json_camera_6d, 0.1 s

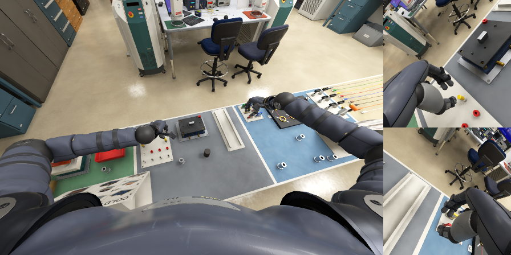R 334 -89 736, 0 52 86, -25 -83 50, 25, tips 15 27 125, 24 67 126, 6 66 125, -10 40 66, -22 39 60. L -151 37 705, 1 50 86, -9 86 -50, 20, tips 15 -29 125, 24 -64 125, 7 -65 125, -10 -40 66, -21 -39 59. Base. Head 0 59. Camera 734, 0 -52 -85
{"right": {"position": [0.334, -0.089, 0.736], "rotation": [-0.968, 0.215, -0.129, -0.251, -0.828, 0.502], "gripper": 0.025, "thumb": [0.015, 0.027, 0.125], "index": [0.024, 0.067, 0.126], "middle": [0.006, 0.066, 0.125], "ring": [-0.010, 0.040, 0.066], "little": [-0.022, 0.039, 0.060]}, "left": {"position": [-0.151, 0.037, 0.705], "rotation": [0.996, 0.071, -0.054, -0.088, 0.862, -0.500], "gripper": 0.020, "thumb": [0.015, -0.029, 0.125], "index": [0.024, -0.064, 0.125], "middle": [0.007, -0.065, 0.125], "ring": [-0.010, -0.040, 0.066], "little": [-0.021, -0.039, 0.059]}, "base": [0.000, 0.000, 0.000], "head": [-0.006, 1.023]}

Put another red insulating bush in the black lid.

{"right": {"position": [0.334, -0.089, 0.736], "rotation": [-0.968, 0.215, -0.128, -0.250, -0.828, 0.502], "gripper": 0.025, "thumb": [0.015, 0.027, 0.125], "index": [0.024, 0.067, 0.126], "middle": [0.006, 0.066, 0.125], "ring": [-0.010, 0.040, 0.065], "little": [-0.021, 0.039, 0.060]}, "left": {"position": [-0.190, 0.063, 0.690], "rotation": [0.999, 0.043, -0.032, -0.054, 0.859, -0.509], "gripper": 0.021, "thumb": [0.015, -0.029, 0.125], "index": [0.024, -0.064, 0.125], "middle": [0.007, -0.065, 0.125], "ring": [-0.010, -0.040, 0.066], "little": [-0.021, -0.039, 0.059]}, "base": [0.000, 0.000, 0.000], "head": [-0.006, 1.023]}
